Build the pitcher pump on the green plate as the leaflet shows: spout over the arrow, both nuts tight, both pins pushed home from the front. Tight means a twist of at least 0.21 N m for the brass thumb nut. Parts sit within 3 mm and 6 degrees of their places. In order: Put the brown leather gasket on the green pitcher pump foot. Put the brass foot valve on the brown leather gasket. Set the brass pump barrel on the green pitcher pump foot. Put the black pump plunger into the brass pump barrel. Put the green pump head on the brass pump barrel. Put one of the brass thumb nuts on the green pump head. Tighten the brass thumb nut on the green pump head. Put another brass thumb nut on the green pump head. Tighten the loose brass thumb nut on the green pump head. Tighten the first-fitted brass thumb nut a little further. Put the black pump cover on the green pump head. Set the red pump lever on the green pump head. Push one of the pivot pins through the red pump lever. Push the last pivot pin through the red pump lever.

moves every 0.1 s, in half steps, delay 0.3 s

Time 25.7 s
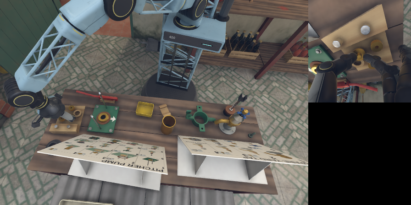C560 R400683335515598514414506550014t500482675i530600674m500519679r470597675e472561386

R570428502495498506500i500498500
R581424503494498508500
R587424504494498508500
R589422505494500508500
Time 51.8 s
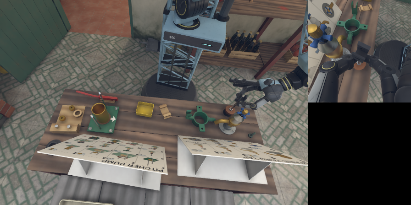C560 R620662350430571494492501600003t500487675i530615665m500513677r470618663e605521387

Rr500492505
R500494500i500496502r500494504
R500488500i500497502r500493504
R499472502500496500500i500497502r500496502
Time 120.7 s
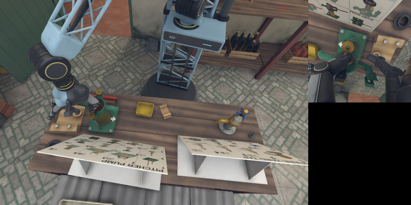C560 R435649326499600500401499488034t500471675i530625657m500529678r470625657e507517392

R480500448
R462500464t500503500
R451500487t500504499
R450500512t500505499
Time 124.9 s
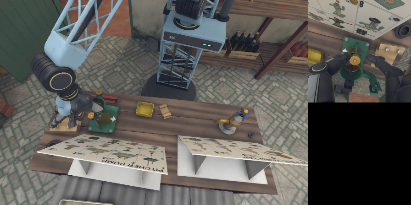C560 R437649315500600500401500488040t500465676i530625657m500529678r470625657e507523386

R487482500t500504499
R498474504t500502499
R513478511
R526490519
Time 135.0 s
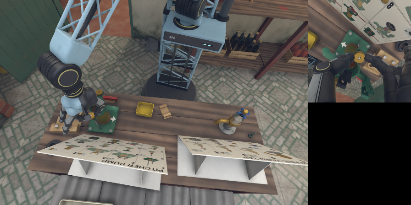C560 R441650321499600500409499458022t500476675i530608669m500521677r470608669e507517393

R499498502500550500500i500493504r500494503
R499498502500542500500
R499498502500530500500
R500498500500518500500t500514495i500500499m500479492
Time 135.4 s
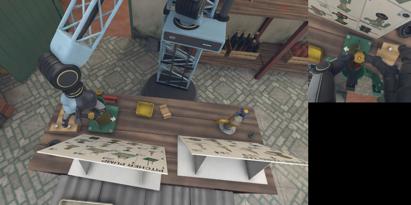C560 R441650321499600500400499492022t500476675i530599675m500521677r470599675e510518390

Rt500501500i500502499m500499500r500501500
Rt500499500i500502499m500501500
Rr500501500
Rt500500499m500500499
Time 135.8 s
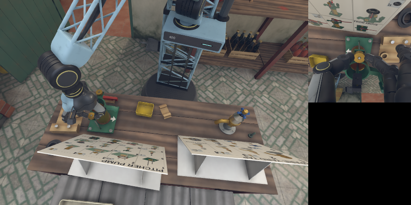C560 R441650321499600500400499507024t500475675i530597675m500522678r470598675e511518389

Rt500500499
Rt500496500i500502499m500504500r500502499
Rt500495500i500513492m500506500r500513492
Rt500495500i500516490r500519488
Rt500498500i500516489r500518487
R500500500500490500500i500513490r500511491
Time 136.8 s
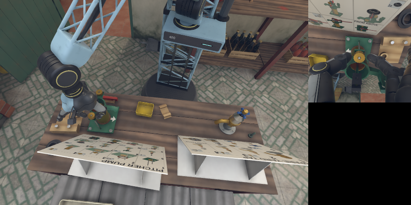C560 R441650321499600500400499499038t500468675i530620660m500529678r470617664e511518389

R500498500500436500500t500504500m500496500
R500498500500458500500i500502498
Rt500504500m500496500
R500500500500496500500t500504500m500496500
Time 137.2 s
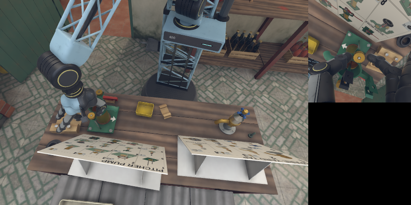C560 R441650321499600500412499453034t500470675i530621660m500527678r470623659e506517393

Rt500500501m500496500
Rt500498500m500496500
Rt500505499i500503498m500493498r500501499
Rt500516494i500499500m500479491r500498502
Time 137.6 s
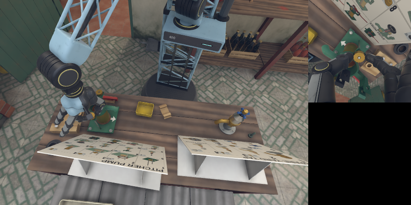C560 R441650321499600500416499446027t500473676i530622660m500523678r470623659e505517394

Rt500525490i500495504m500465483r500494505
R500500500500504500500t500526489i500492506m500462480r500491507
R500498500500510500500t500526489i500492506r500491507
R500498500500522500500i500492506r500494504
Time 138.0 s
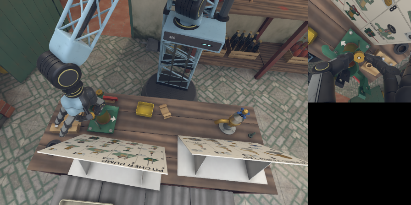C560 R441650321499600500416499446023t500474675i530620660m500521677r470620661e505517394

R500498500500534500500i500492505r500497502
R500498500500544500500i500492505
R500498500500550500500i500492505
R500498500498552499500i500492505
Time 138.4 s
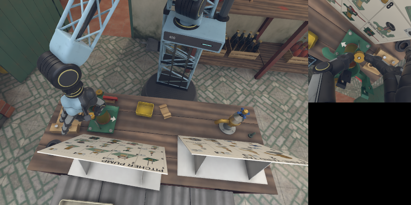C560 R441650321499600500409499458022t500475675i530611668m500520677r470607671e507518392

R500498500498552499500i500492505
R500498500500542500500
R500498500500530500500
R500498500500518500500
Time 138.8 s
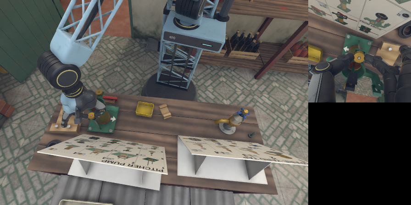C560 R441650321500600500400500492022t500475675i530601674m500520677r470606672e510518390

hold
hold
hold
Rt500513495m500480492r500501499
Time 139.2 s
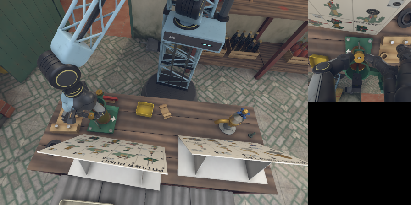C560 R441650321500600500400500507022t500475675i530598676m500520677r470606672e511518389

Rt500501500m500499500r500501500
Rt500499500m500501500
Rr500502499
Rt500500499
Rt500499500m500500499r500499501
Rt500497500m500503500r500499500
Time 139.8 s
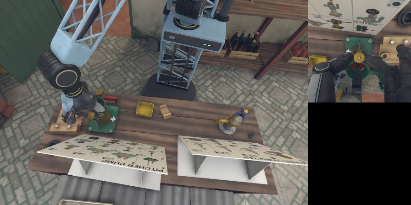C560 R441650321499600500400499507026t500473675i530598676m500523678r470605672e511518389

Rt500497500m500503500
hold
Ri500512493m500503500r500507496
R502500501500490500500i500515491r500516489
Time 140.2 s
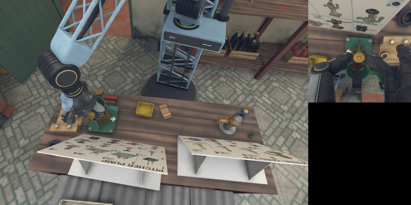C560 R441650321500600500400500507031t500471675i530598676m500525677r470602674e511518389

R500500500500474500500i500515490m500503501r500522484
R500500500500450500500t500499501i500513490r500517487
R498500499502428501500i500512490
R500500500502424501500t500502500i500510492m500497500r500508493
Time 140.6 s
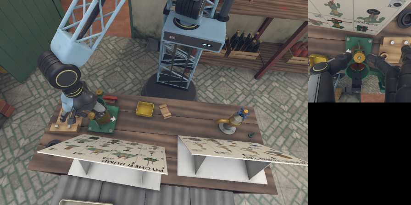C560 R441650321500600500400500500035t500469675i530611668m500528677r470611668e511518389

R501500498500436500500t500505500m500495500
R500500500500458500500t500505500m500495500
Rt500505500m500495500
R500500500500496500500t500499500m500495500
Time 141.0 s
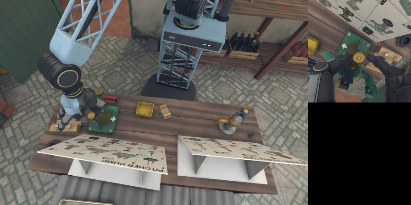C560 R441650321499600500411499453033t500470676i530624657m500526678r470621660e506518393

Rt500499500m500495500
Rt500506498i500499501m500492497r500502498
Rt500518494i500494505m500478490r500499501
Rt500527489i500493506m500465482r500495504
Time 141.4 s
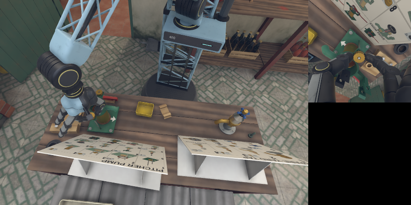C560 R441650320499600500416499446027t500472676i530625657m500522679r470622659e506517393

Rt500528488i500492506m500462480r500492506
R500498500500510500500i500492506m500462480r500491507
R500498500500526500500i500492506r500492506
R500498500500540500500i500492505r500492505
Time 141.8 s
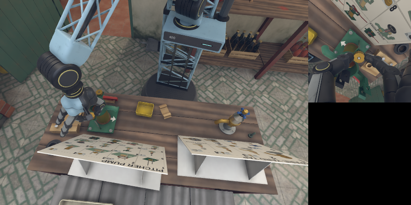C560 R441650321499600500416499446023t500475675i530618663m500521677r470617664e505517393

R500498500498546499500i500492505r500495503
R500498500498536499500i500492505r500496502
R499498502500520500500t500526489i500492505r500494503
Ri500492505m500461480r500494503
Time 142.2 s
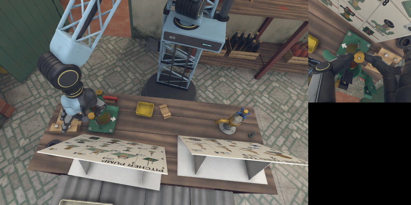C560 R441650320499600500405499467022t500475675i530608669m500521677r470607670e508518392

Ri500494503r500494503
Rr500494503
R500498500500504500500
R500498500500518500500i500498501r500496502
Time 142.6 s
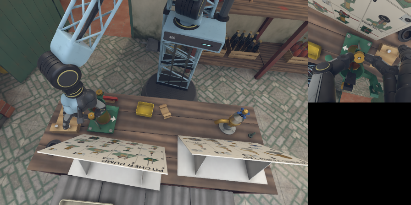C560 R441650321499600500403499475022t500475675i530599675m500520677r470601674e508518391

R500498500500534500500
R500498500500544500500
R500496500500544500500
R500496500500530500500
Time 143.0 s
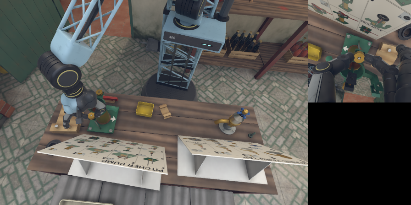C560 R441650321499600500401499486022t500475675i530596676m500520677r470596676e510518390

hold
hold
hold
hold
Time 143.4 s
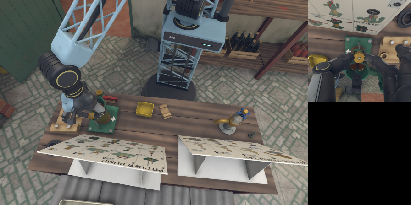C560 R441650321499600500400499507022t500475675i530596676m500520677r470596676e512518388

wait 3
Rt500514496m500479492
Rt500499500m500499500
R500496500m500501500
hold
Rt500500499m500500499
Rm500500499
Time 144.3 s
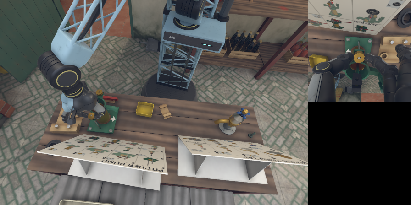C560 R441650321499600500400499507026t500473676i530596676m500522678r470596676e512518388

Rt500496500i500502499m500504500r500502499
Rt500495500i500515491m500507500r500515492
Rt500495500i500520488m500506500r500522487
Rt500498500i500521486m500503500r500520487
R502500501500492500500t500501500i500514490r500512491
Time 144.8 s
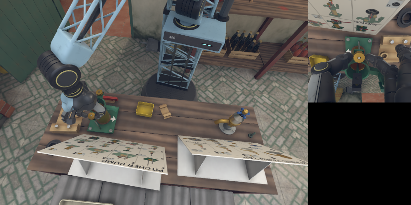C560 R441649320499600500400499507033t500470675i530599674m500526678r470600674e512518388

R500500500500474500500i500510492r500508493
R500498500500450500500r500506495
R498498499500428500500r500504496
R501498498501424498500t500502500i500502498m500497500r500502498
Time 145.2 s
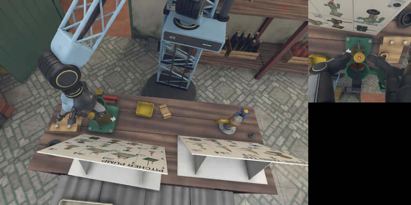C560 R441650320499600500400499500037t500469675i530621660m500529678r470620661e511518389

R500500500501436498500t500504500m500496500
R500500500500458500500m500496500r500503497
R502500501500480500500t500504500m500496500
Rt500499500m500496500
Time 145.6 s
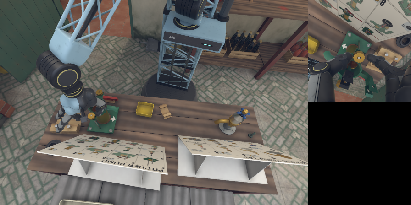C560 R441649320500600500411500453033t500471675i530624657m500527678r470621660e506518393

Rm500496500
Rm500496500
Rt500500501m500499500
Rt500510497i500496503m500485494r500502498
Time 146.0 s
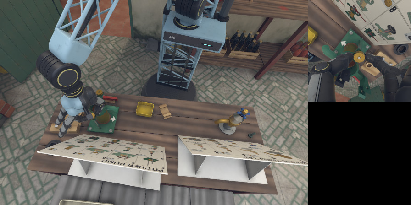C560 R441649320500600500416500446028t500471675i530625657m500523678r470621661e506517393

Rt500520493i500494506m500471487r500498501
R500500500500510500500t500526489i500492506m500462480r500495504
R500498500500528500500i500492506r500494505
R500498500500540500500t500525490i500490508m500462481r500495503
R500498500500546500500i500495504r500497502
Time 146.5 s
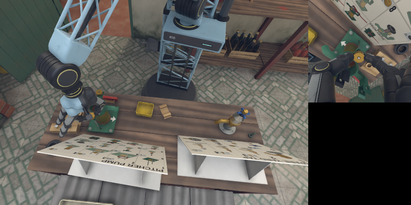C560 R441650320500600500415500448022t500474675i530621661m500520677r470615665e506518393

R502498501500538500500i500498501r500497502
Rr500494504
Ri500499501m500462480r500495503
R500498500500502500500i500496503
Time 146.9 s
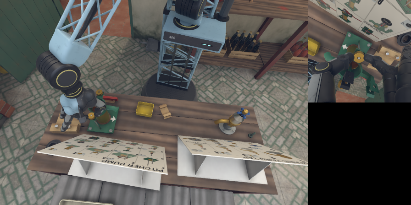C560 R441650320500600500404500473022t500474675i530609670m500520677r470610669e508518391

Rr500498501
R500498500500506500500i500499500r500497502
R500498500500520500500
R502498501500536500500
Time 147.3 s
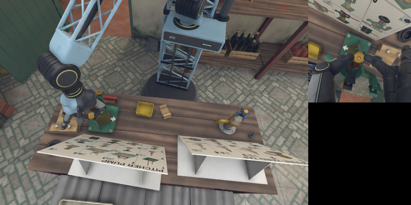C560 R441650320499600500403500475022t500475675i530606672m500520677r470605672e509518391

R502498501500546500500i500505497r500500499
R501498503500546500500
R502498501500530500500r500499500
R502500501500514500500r500495502
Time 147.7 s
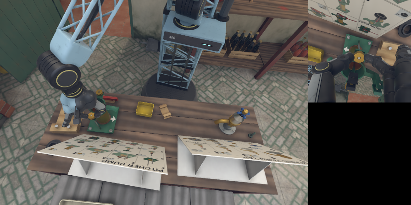C560 R441650320499600500400499494022t500475675i530602674m500520677r470602674e510518389

hold
Rr500495502
Rr500496502
Rt500512496m500479492r500499500
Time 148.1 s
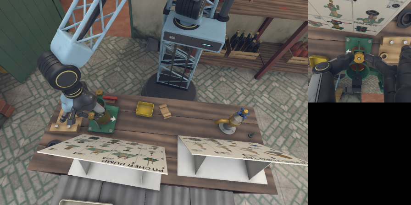C560 R441650320499600500400499507022t500475675i530608671m500520677r470598675e512518388

Rt500499500m500499500r500502499
Rm500501500
R500500504t500499500
Rt500499500
Rt500499500m500499500
Rt500496500m500502500
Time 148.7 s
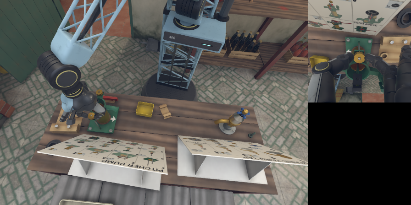C560 R441649320499600500400499508027t500473675i530608671m500523678r470598675e512518388

Rm500503499
hold
Rt500499500i500505497m500503500r500508496
R500500500500490500500i500511492m500503500r500517490
R500500500500474500500m500503501r500519488
